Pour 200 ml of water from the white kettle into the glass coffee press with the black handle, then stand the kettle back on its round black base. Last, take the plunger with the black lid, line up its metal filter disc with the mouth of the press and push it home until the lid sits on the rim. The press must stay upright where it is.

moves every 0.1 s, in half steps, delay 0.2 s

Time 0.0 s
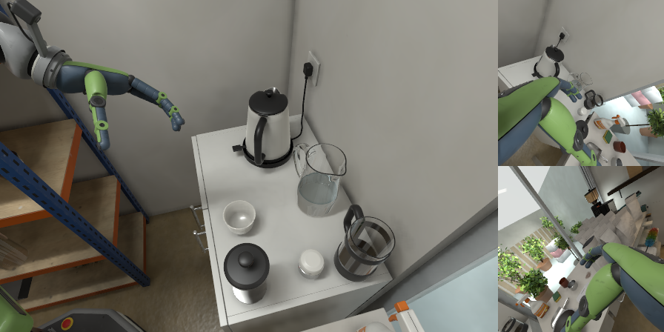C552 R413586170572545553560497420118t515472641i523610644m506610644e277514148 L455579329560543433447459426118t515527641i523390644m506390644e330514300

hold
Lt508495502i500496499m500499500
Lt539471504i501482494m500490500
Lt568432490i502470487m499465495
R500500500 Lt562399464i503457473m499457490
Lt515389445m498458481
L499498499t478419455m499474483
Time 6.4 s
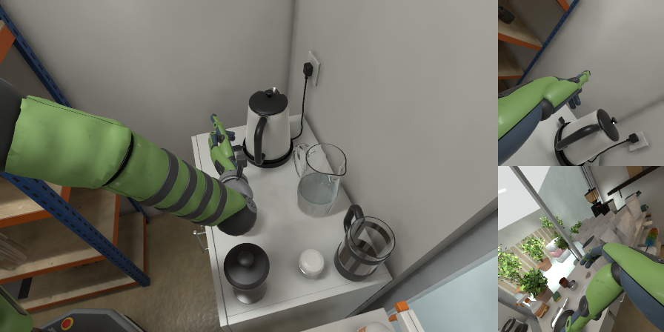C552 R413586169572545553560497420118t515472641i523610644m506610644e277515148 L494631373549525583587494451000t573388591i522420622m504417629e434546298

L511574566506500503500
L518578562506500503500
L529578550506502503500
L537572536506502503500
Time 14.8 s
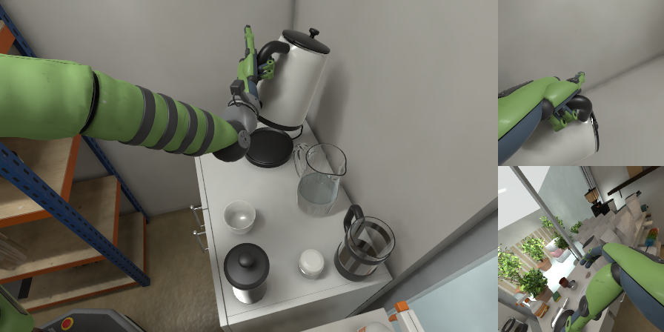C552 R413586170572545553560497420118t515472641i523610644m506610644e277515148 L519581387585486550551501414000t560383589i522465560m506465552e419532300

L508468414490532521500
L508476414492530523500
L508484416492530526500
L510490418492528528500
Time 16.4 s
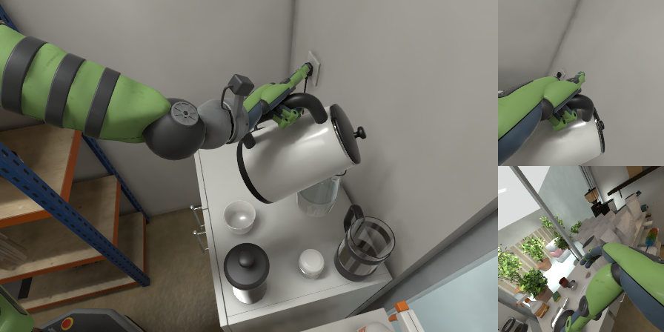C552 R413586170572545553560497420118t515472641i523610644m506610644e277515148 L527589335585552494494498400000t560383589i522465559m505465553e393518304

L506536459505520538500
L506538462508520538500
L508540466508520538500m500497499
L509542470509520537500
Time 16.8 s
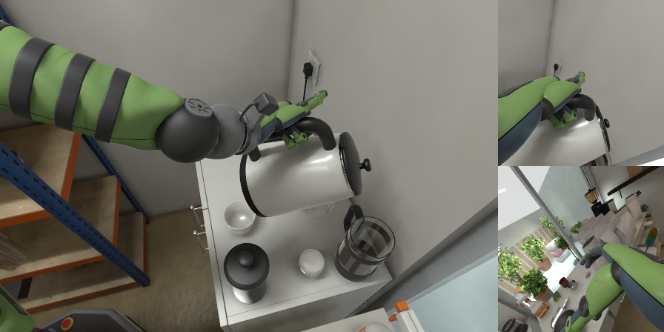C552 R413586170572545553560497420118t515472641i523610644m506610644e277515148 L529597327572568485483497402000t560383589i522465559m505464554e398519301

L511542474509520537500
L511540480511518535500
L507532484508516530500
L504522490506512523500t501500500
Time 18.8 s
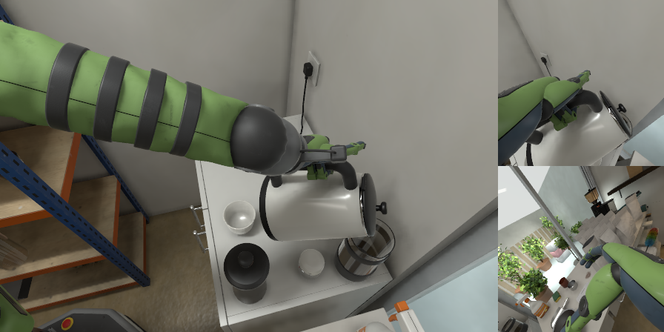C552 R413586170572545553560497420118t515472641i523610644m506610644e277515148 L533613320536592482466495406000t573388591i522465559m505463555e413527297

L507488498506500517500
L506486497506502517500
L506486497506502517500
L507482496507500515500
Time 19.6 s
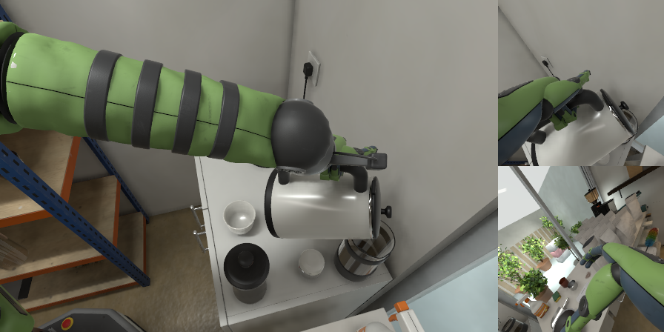C552 R413586170572545553560497420118t515472641i523610644m506610644e277515148 L536612319520597487466495406000t573388591i522465559m505463556e422533295

hold
hold
hold
hold
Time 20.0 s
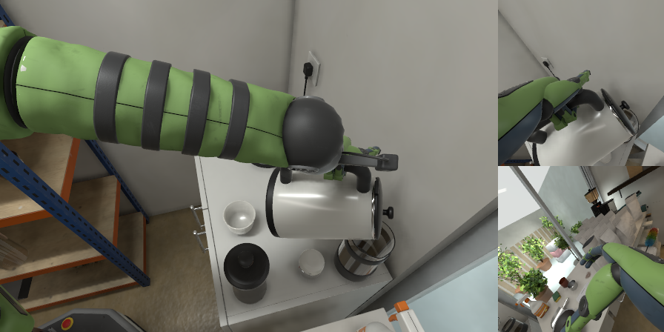C552 R413586170572545553560497420118t515472641i523610644m506610644e277515148 L536612319517598488466494406000t573388591i522465559m505463556e422534295

hold
hold
hold
hold
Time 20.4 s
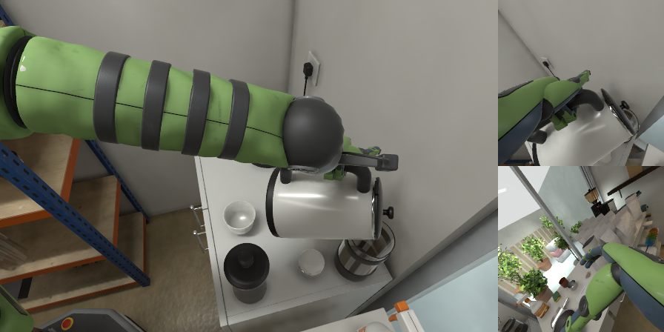C552 R413586170572545553560497420118t515472641i523610644m506610644e277515148 L536612319518598488466494406000t573388591i522465559m505463556e422534295

hold
hold
hold
hold
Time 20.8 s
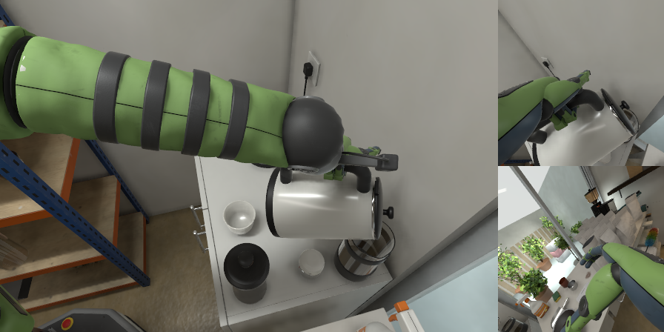C552 R413586170572545553560497420118t515472641i523610644m506610644e277515148 L536612319518598488466494406000t573388591i522465559m505463556e422534295

L493490502504500507500
L490490502506500511500
L493488502506500514500t500500501
L496486499506502514500
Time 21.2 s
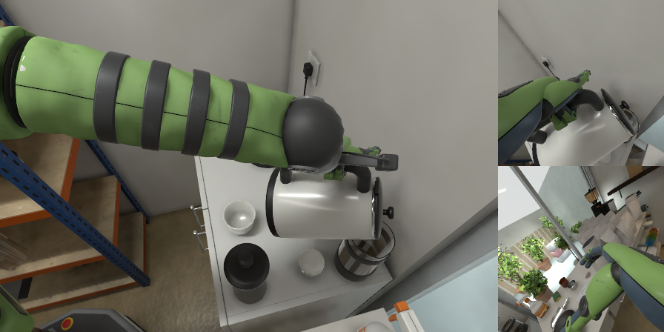C552 R413586170572545553560497420118t515472641i523610644m506610644e277515148 L536612319516598488466494406000t573388591i522465559m505463556e423534294

hold
hold
hold
hold
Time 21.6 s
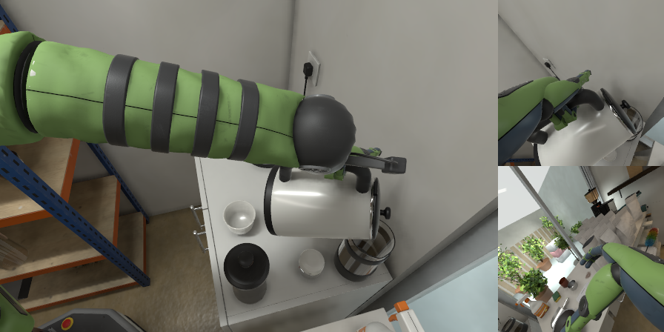C552 R413586170572545553560497420118t515472641i523610644m506610644e277515148 L535612319511599490466494406000t575388591i522465559m505463556e425536294

hold
hold
hold
hold
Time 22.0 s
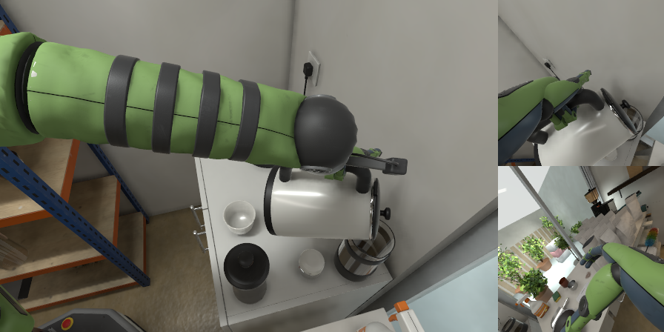C552 R413586170572545553560497420118t515472641i523610644m506610644e277515148 L535612319511599490466494406000t575388591i522465559m505463556e425536294

hold
hold
hold
hold
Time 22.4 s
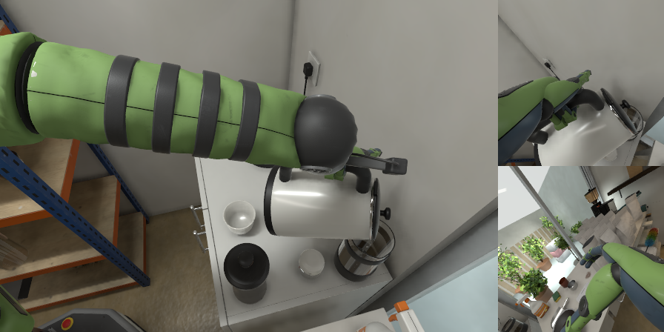C552 R413586170572545553560497420118t515472641i523610644m506610644e277515148 L535612319511599490466494406000t575388591i522465559m505463556e425536294

hold
hold
hold
hold
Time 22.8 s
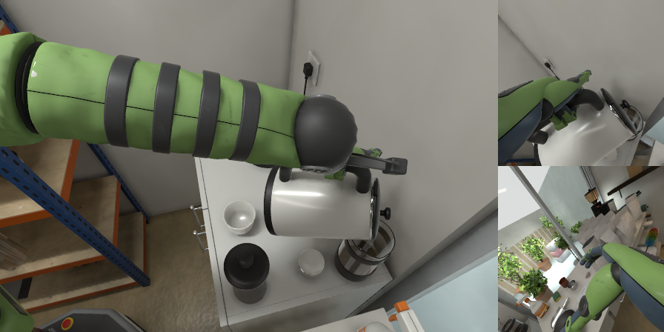C552 R413586170572545553560497420118t515472641i523610644m506610644e277515148 L535612319511599490466494406000t575388591i522465559m505463556e425536294

hold
hold
hold
hold
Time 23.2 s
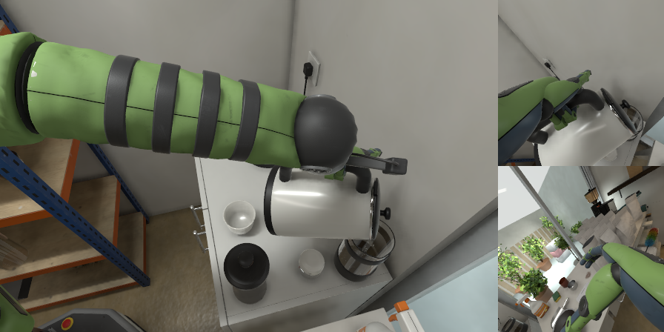C552 R413586170572545553560497420118t515472641i523610644m506610644e277515148 L535612319511599490466494406000t575388591i522465559m505463556e425536294

hold
hold
hold
hold
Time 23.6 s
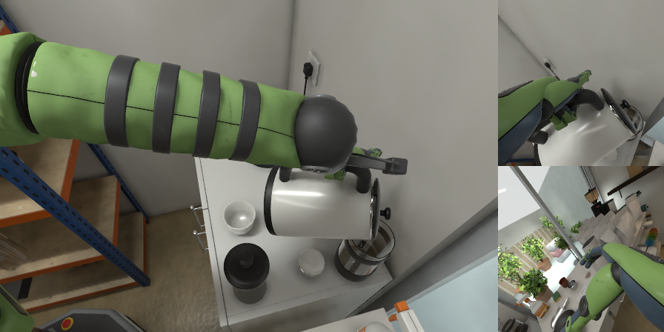C552 R413586170572545553560497420118t515472641i523610644m506610644e277515148 L535612319511599490466494406000t575388591i522465559m505463556e425536294

hold
hold
hold
hold
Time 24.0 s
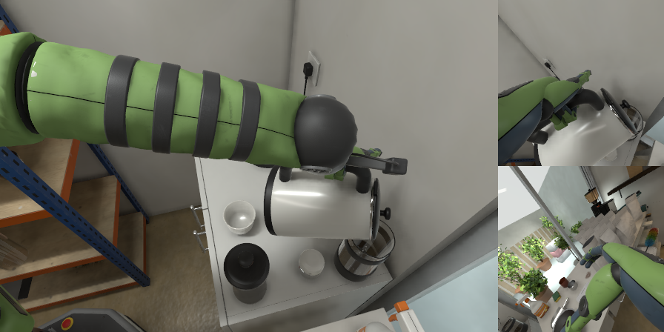C552 R413586170572545553560497420118t515472641i523610644m506610644e277515148 L535612319511599490466494406000t575388591i522465559m505463556e425536294

hold
hold
hold
hold
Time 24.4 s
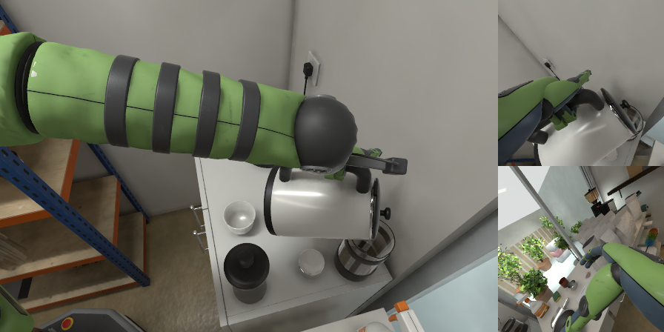C552 R413586170572545553560497420118t515472641i523610644m506610644e277515148 L535612319511599490466494406000t575388591i522465559m505463556e425536294

hold
hold
hold
hold
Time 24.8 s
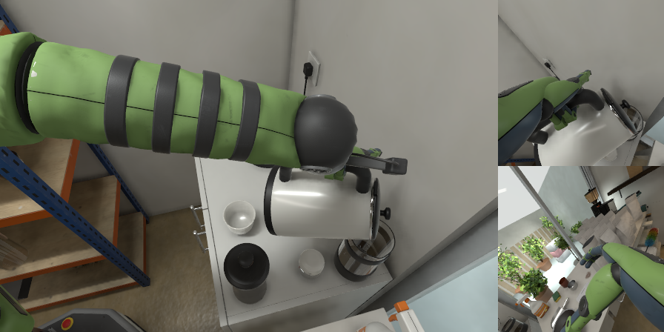C552 R413586170572545553560497420118t515472641i523610644m506610644e277515148 L535612319511599490466494406000t575388591i522465559m505463556e425536294

hold
hold
hold
hold
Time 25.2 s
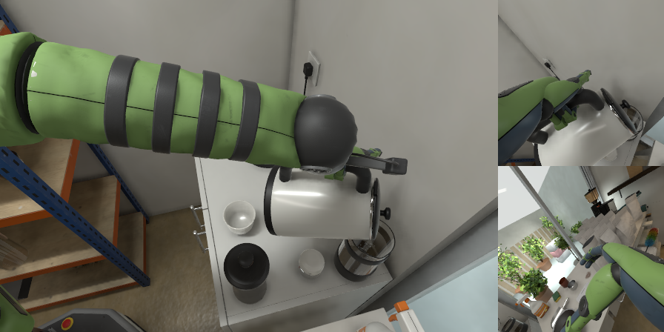C552 R413586170572545553560497420118t515472641i523610644m506610644e277515148 L535612319511599490466494406000t575388591i522465559m505463556e425536294

hold
hold
hold
hold
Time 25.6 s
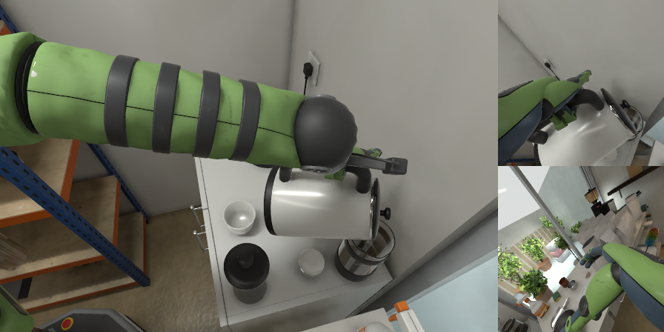C552 R413586170572545553560497420118t515472641i523610644m506610644e277515148 L535612319511599490466494406000t575388591i522465559m505463556e425536294

hold
hold
hold
hold
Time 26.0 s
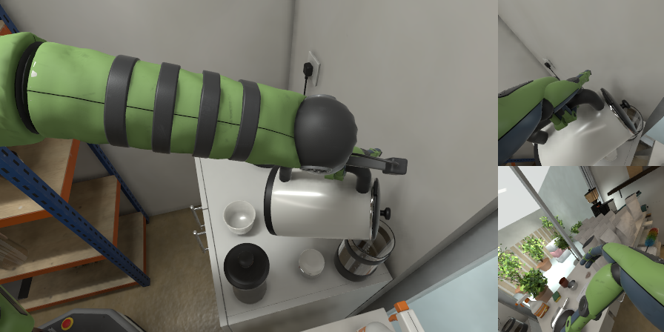C552 R413586170572545553560497420118t515472641i523610644m506610644e277515148 L535612319511599490466494406000t575388591i522465559m505463556e425536294

hold
hold
hold
hold
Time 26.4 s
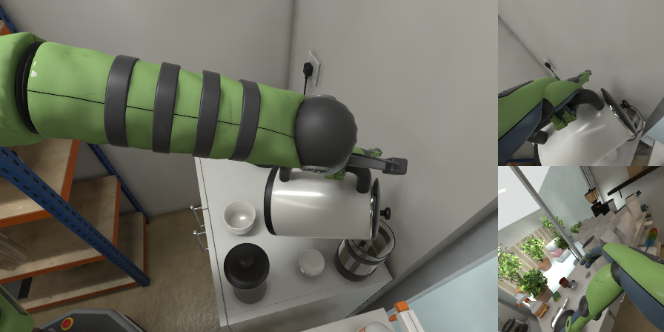C552 R413586170572545553560497420118t515472641i523610644m506610644e277515148 L535612319511599490466494406000t575388591i522465559m505463556e425536294

hold
hold
hold
hold
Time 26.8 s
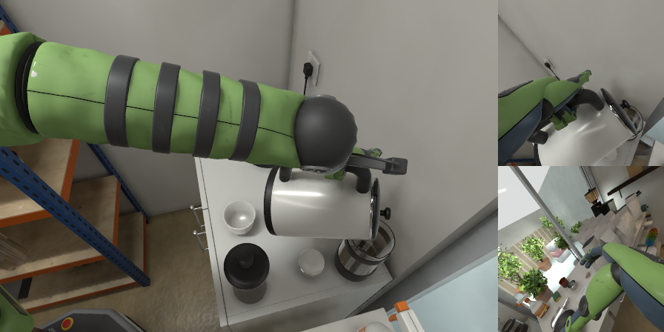C552 R413586170572545553560497420118t515472641i523610644m506610644e277515148 L535612319511599490466494406000t575388591i522465559m505463556e425536294

hold
L500486500503500508500
L504482499506500514500
L508480497507500518500
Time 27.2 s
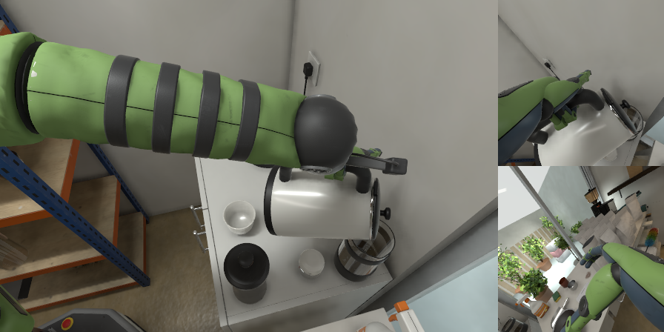C552 R413586170572545553560497420118t515472641i523610644m506610644e277515148 L535612319511599490466494406000t575388591i522465559m505463556e425536294

L508480494507500518500
L508480494507500515500
L507480496507500515500
L504484496
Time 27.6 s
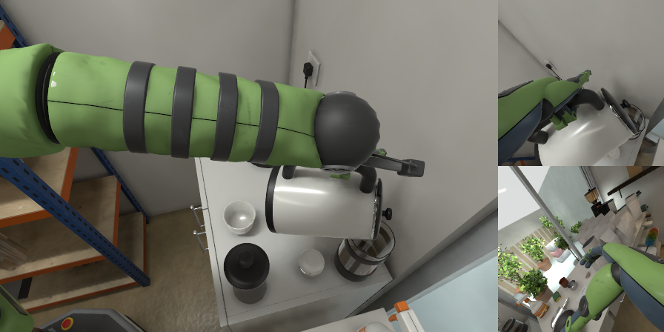C552 R413586170572545553560497420118t515472641i523610644m506610644e277515148 L537611319503600492466494406000t575388591i522465559m505463556e430541292

hold
hold
hold
hold
